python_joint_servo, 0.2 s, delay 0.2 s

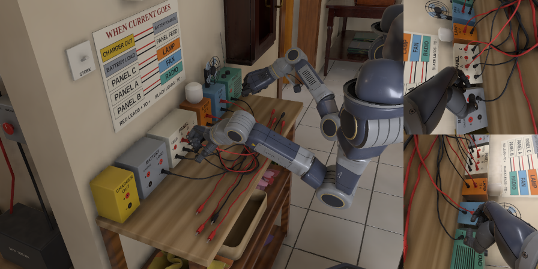R joints 10 26 25 94 33 -82 -103, 567 -351 95, 60 -32 -74, 52 85 5, 8, tips 18 31 106, 18 64 108, 6 43 74, -10 40 66, -21 39 59. L joints -54 27 53 102 -3 -65 -76, 570 106 93, 57 33 -75, -56 83 -5, 7, tips 17 -31 106, 18 -63 107, 6 -43 74, -10 -40 66, -21 -39 59. Torso joints 553. Base. Camera 61 919 757, 43 -74 -52, -88 -46 -7
right.servo_j([0.181, 0.454, 0.442, 1.648, 0.573, -1.427, -1.799])
right.gripper.move(0.008)
right.move_thumb(0.018, 0.031, 0.106)
right.move_index(0.018, 0.064, 0.108)
right.move_middle(0.006, 0.043, 0.074)
right.move_ring(-0.010, 0.040, 0.066)
right.move_little(-0.021, 0.039, 0.059)
left.servo_j([-0.949, 0.466, 0.925, 1.786, -0.050, -1.140, -1.321])
left.gripper.move(0.007)
left.move_thumb(0.017, -0.031, 0.106)
left.move_index(0.018, -0.063, 0.107)
left.move_middle(0.006, -0.043, 0.074)
left.move_ring(-0.010, -0.040, 0.066)
left.move_little(-0.021, -0.039, 0.059)
torso.move(0.553)
base.move(0.000, 0.000, 0.000)

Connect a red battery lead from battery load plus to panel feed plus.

right.servo_j([0.103, 0.362, 0.497, 1.799, 0.405, -1.358, -1.535])
left.servo_j([-1.090, 0.440, 1.026, 1.884, -0.326, -1.152, -0.989])
left.gripper.move(0.008)
left.move_thumb(0.018, -0.031, 0.106)
